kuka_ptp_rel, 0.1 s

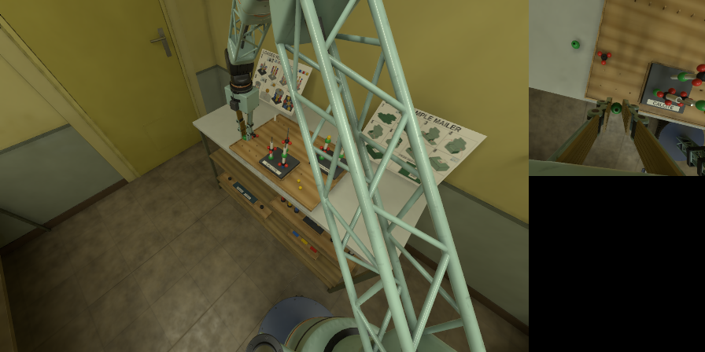R joints -44 50 83 0 47 58, 674 632 152, 0 1 -100, -23 -97 -1, 26. Torso joints 163. Base. Camera 47 241 784, 54 25 -80, 42 -91 0

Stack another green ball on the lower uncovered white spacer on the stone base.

PTP_REL {A1 0.68, A2 -1.48, A3 1.01, A4 0.01, A5 0.46, A6 -0.68}
GRIP(22.1)
